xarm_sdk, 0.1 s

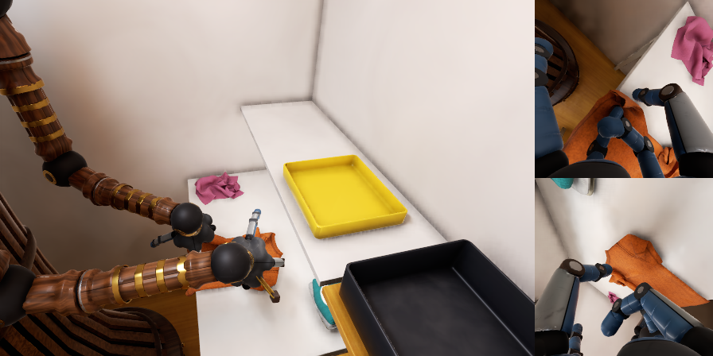R 577 -133 904, 37 53 -77, -88 46 -11, 64, tips 0 -42 179, -26 0 113, 0 42 179, -139 0 161. L 436 81 833, 9 54 -84, 9 84 54, 30, tips 0 35 179, 139 0 161, 0 -15 179, 26 0 113. Camera 395 -660 1615, 30 75 -59, 94 -35 3
right.set_servo_cartesian([576.7, -132.6, 904.4, -172.1, 39.3, -112.8])
right.set_gripper_position(280)
right.move_thumb(0.0, -42.0, 178.9)
right.move_index(-25.9, -0.2, 113.4)
right.move_middle(-0.1, 42.0, 178.8)
right.move_ring(-139.4, 0.0, 160.8)
left.set_servo_cartesian([435.8, 81.0, 832.8, 147.2, 1.6, 173.1])
left.set_gripper_position(131)
left.move_thumb(0.0, 34.6, 178.6)
left.move_index(139.4, 0.0, 160.8)
left.move_middle(0.0, -15.1, 178.7)
left.move_ring(25.9, 0.0, 113.4)

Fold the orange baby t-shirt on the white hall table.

right.set_servo_cartesian([576.8, -132.5, 904.4, -172.1, 39.3, -112.8])
right.set_gripper_position(283)
right.move_thumb(0.0, -42.9, 179.3)
right.move_index(-25.6, -0.2, 114.0)
right.move_middle(-0.1, 41.9, 179.6)
right.move_ring(-139.9, 0.0, 160.8)
left.set_servo_cartesian([437.0, 87.2, 832.5, 149.1, 1.5, 173.2])
left.set_gripper_position(132)
left.move_thumb(0.0, 34.9, 178.7)
left.move_index(139.9, 0.0, 160.0)
left.move_middle(0.0, -15.2, 178.7)
left.move_ring(25.3, 0.0, 113.4)
